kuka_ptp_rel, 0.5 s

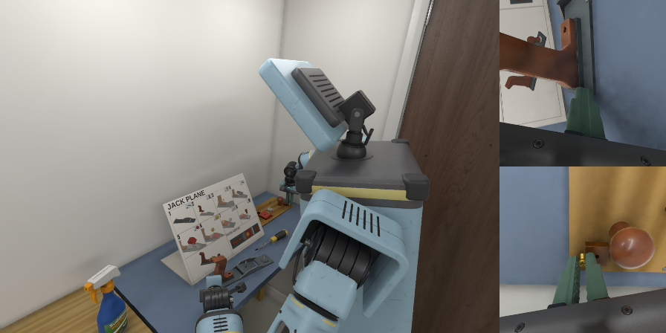R joints 67 87 -90 82 -96 57 -90, 301 -672 33, -2 -14 -99, 100 -2 -1, 9. L joints 26 40 -55 113 -143 34 -92, 380 59 20, 44 -68 -58, -32 49 -81, 0. Torso joints 509. Base. Camera 20 701 760, 34 -87 -36, -92 -38 6

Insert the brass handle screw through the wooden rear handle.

R: PTP_REL {A1 0.96, A2 1.66, A3 1.31, A4 2.11, A5 -0.37, A6 2.19, A7 -0.26}
R: GRIP(0.5)
L: PTP_REL {A1 -0.04, A2 0.04, A3 -0.02, A4 -0.13, A5 0.05, A6 -0.33, A7 -0.15}
